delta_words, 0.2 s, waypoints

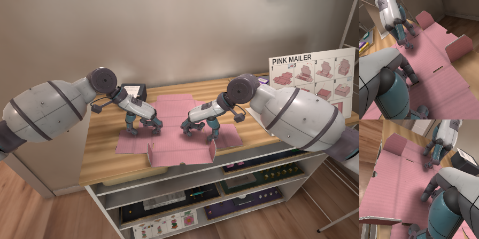R 78 497 474, 1 100 0, -96 0 27, 37, tips 25 19 142, 22 98 144, 9 54 93. L -138 499 497, 0 100 1, -100 0 -6, 36, tips 21 -19 142, 23 -95 143, 8 -54 93. Base. Head 0 41. Camera 512, 0 65 76, 100 0 0

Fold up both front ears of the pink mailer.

R up 22 near 1 tipaway 0 close 7t498505500i501495500m500500496 L up 23 near 2 tipaway 0 close 6t502495499i500503501m500500496 B500500500
